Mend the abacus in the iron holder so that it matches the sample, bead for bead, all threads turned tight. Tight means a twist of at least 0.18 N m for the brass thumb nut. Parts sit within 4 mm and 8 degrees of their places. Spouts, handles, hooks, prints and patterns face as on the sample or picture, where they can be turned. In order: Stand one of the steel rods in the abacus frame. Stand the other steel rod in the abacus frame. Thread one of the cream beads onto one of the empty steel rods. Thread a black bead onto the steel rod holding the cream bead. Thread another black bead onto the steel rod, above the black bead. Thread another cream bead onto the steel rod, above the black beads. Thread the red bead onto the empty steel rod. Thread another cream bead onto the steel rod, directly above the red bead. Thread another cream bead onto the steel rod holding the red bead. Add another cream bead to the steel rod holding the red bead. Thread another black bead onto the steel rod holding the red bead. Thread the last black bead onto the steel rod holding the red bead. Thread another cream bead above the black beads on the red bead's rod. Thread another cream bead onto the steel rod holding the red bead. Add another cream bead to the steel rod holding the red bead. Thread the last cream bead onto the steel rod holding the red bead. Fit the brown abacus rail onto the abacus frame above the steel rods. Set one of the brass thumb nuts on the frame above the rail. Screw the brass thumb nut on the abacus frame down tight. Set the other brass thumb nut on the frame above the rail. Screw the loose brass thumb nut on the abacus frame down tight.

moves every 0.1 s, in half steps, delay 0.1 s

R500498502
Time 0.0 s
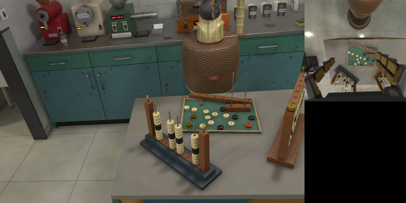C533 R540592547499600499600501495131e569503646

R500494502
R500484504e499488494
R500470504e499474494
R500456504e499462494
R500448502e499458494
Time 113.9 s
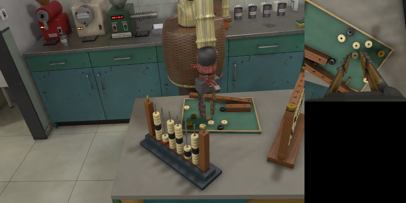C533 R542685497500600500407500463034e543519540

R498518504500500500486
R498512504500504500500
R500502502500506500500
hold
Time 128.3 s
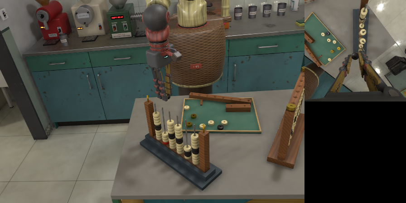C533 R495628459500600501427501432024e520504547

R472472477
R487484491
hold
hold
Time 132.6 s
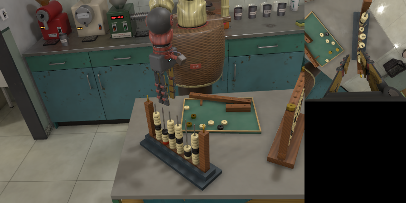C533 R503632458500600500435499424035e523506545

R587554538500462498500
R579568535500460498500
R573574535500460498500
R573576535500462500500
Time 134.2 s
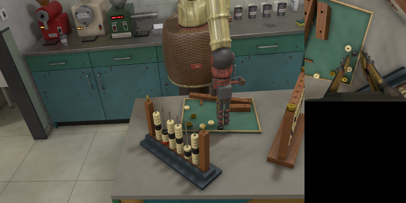C533 R554679478500600500515500401035e549522537

R500496502
hold
hold
R498496502
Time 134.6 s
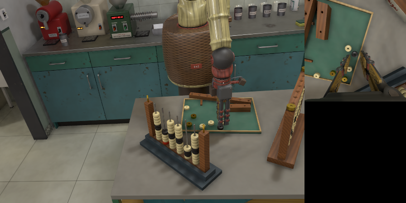C533 R554679478500600500515500401035e550522537

R496496502
R494496501
R496496502
hold
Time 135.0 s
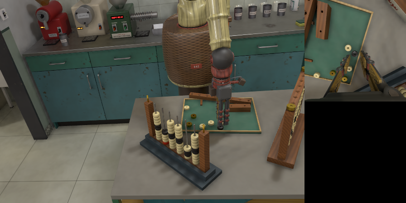C533 R553679478500600500515500401035e550522537

hold
R498512504500498500500
R498526504500496500500
R497530506
R498522502
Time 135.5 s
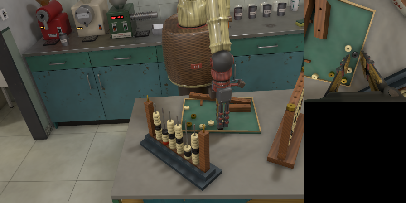C533 R553684478500600500517500401035e550525535

R498520504
R498516504
R498508502
hold
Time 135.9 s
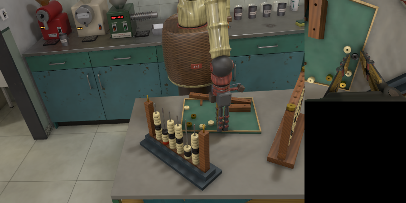C533 R553687478500600500517500401035e550528534

hold
R498498504500504500485
R498498504500508500500
hold
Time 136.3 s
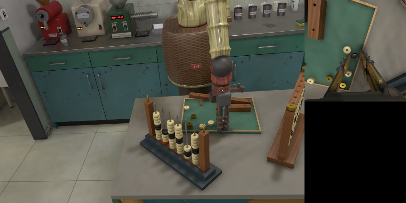C533 R553687478500600500515500401035e550528534

hold
hold
hold
hold
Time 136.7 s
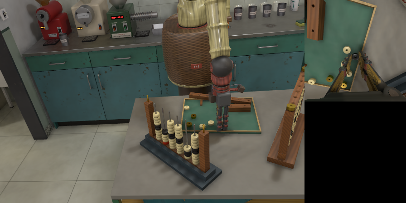C533 R553687478500600500513500401024e550528534

R500496502500500500493
R500496502500500500504e500504480
hold
hold
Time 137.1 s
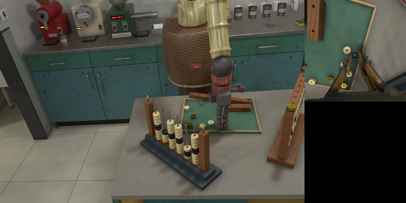C533 R553687478500600500513500401024e550528534

R492466499500502500500
R482436496500508500500
R463412487500518498500
R443410483502528498500
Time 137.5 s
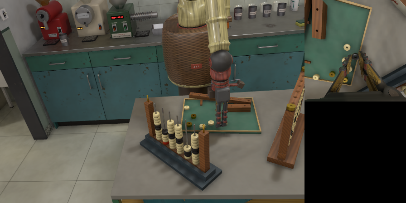C533 R550677477500600500507500400024e547520537

R430410472500534500500
R426414469500536502500
R424416469500536502500
R424416471502536500500
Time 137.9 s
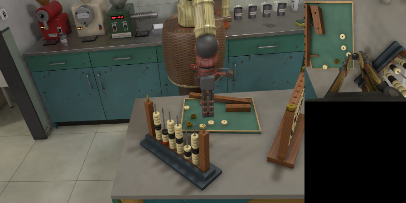C533 R535660471500600500482500402024e539511542

R422418471500538500500
R420420471500538500500
R418424471500536502500
R418426469500536502500
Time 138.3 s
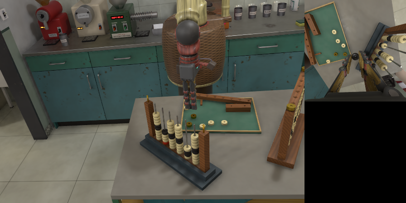C533 R519643465500600500456500410024e531506546

R416430468500536500500
R414432468500536500500
R418438469500534502500
R426448471500532502500
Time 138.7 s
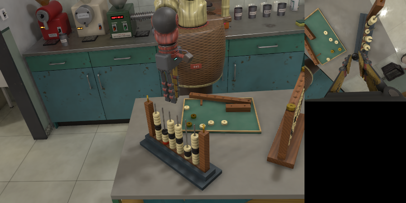C533 R503631459501600500437500422024e525504547

R444462479500524500500
R461474486500516500500
R482486494
R496494502500502502500
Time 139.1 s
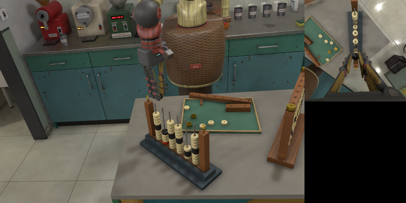C533 R492624455501600500425501433024e519506546

R502496504
hold
hold
hold
R504498502
